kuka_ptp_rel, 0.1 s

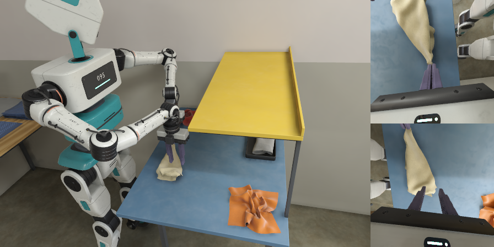R joints 71 11 -86 85 72 -88 -17, 447 6 86, 1 2 -100, 100 0 1, 44. L joints 69 60 -99 124 68 -65 -16, 337 195 44, 2 -17 -98, -99 -11 0, 2. Torso joints 409. Base. Camera 887 -815 841, -36 77 -52, 92 37 -9

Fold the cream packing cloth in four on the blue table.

R: PTP_REL {A1 -0.01, A2 -0.27, A3 -0.11, A4 -0.48, A5 0.21, A6 -0.06, A7 -1.15}
L: GRIP(4.7)
